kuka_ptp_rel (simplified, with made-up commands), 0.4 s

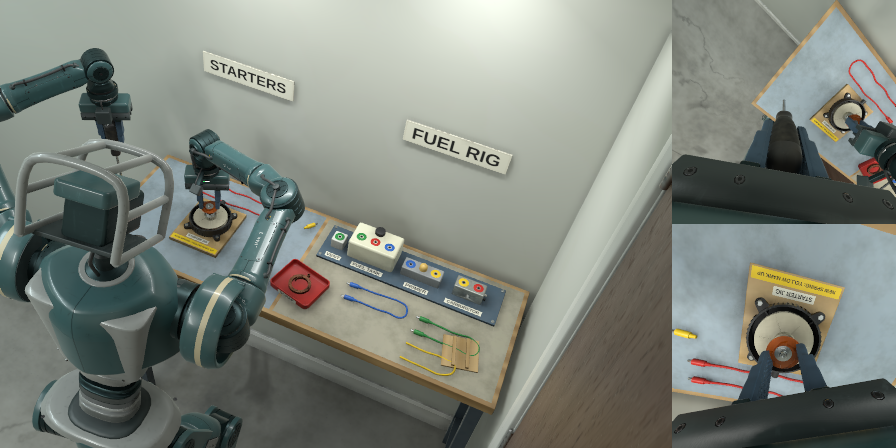R joints 101 3 -105 71 -74 81 43, 500 36 86, 0 0 -100, -37 93 0, 32. L joints 131 48 -108 94 118 -101 67, 442 256 279, -1 -2 -100, 40 -92 1, 29. Torso joints 385. Base. Camera -611 -584 1387, 66 16 -73, 32 -94 9

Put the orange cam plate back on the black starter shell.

R: PTP_REL {A1 -0.39, A2 -0.08, A3 -0.22, A4 0.13, A5 -0.29, A6 -0.43, A7 0.21}
R: GRIP(26.4)
L: GRIP(0.3)
